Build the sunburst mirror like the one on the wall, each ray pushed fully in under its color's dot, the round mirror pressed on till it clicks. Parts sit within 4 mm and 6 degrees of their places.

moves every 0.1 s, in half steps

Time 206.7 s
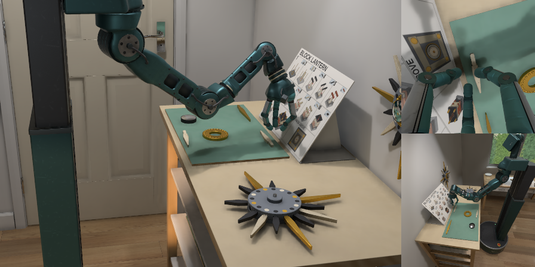C523 R563666676495600497412497547028t500477652i519511652m480511653e501640656

R464498629501456502500
R461498628503456500500
R460496627503456500500
R456496627502456499500
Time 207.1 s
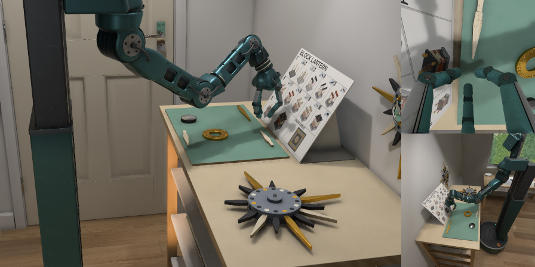C523 R555665704496600496401496516028t500477652i519511652m480511653e496636669

R455494626503456498500
R456494620506456498500
R455494613506458498500
R462496591505468497500
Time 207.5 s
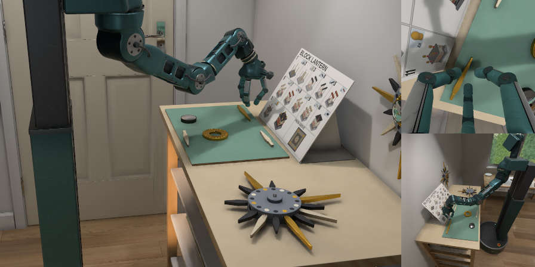C523 R545664730498600497401498483028t500477652i519511652m480511653e491628680

R474496563505478497500
R486498535504488499500
R495500513
hold
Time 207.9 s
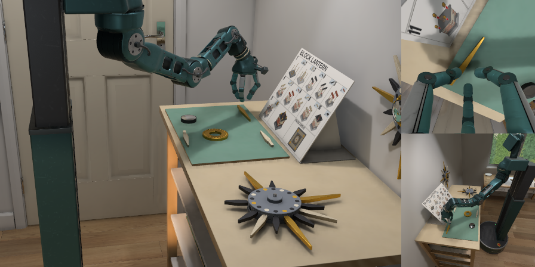C523 R541664740500600499404499473028t500477652i519511652m480511653e488625684

R502498499502500499500
hold
hold
R502518499
